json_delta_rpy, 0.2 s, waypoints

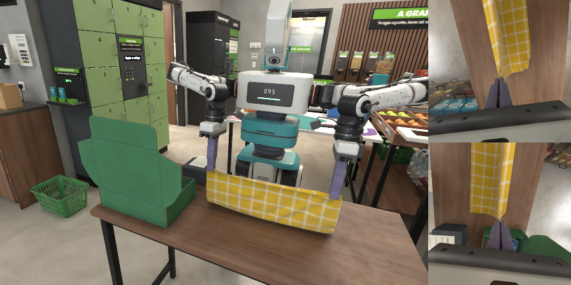R 524 -101 179, 13 1 -99, 99 2 13, 2. L 516 292 179, 13 1 -99, -99 -1 -13, 3. Base. Camera 1186 205 558, -85 -38 -36, -42 91 2

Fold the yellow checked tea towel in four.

{"right": {"position": {"x": 16.0, "y": 0.2, "z": -12.1}, "rotation": {"roll": -0.1, "pitch": -2.5, "yaw": 0.0}, "grip": 0.01}, "left": {"position": {"x": 16.0, "y": 0.2, "z": -12.1}, "rotation": {"roll": -0.1, "pitch": -2.5, "yaw": 0.0}, "grip": 0.04}, "base": {"forward": -0.2, "left": 0.0, "turn_left": 0.0}}
